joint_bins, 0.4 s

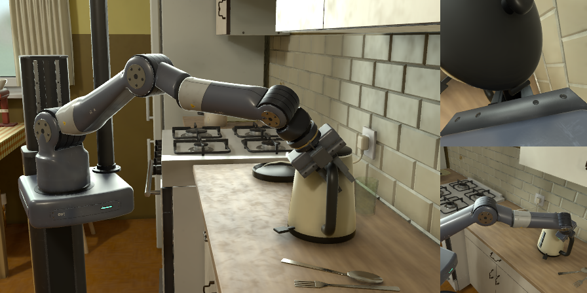R joints -30 69 24 34 59 44, 678 473 146, 18 65 -74, 35 66 66, 24. Torso joints 519. Camera 1430 -225 446, -86 46 -22, 47 88 0

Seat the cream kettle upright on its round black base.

128 126 123 126 135 135 0 128
